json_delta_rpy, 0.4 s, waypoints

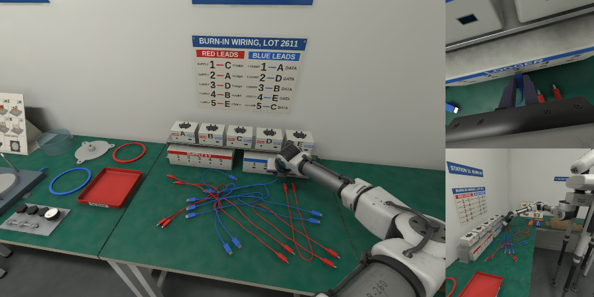R 880 -147 47, 53 -1 -85, -3 -100 0, 16. Base. Head 7 39. Camera 254 11 658, 77 10 -62, 13 -99 0

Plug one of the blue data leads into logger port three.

{"arm": {"position": {"x": 13.8, "y": -0.7, "z": -2.1}, "rotation": {"roll": 0.0, "pitch": -0.3, "yaw": 0.1}, "grip": 0.01}, "base": {"forward": 0.0, "left": -0.1, "turn_left": 0.0}}
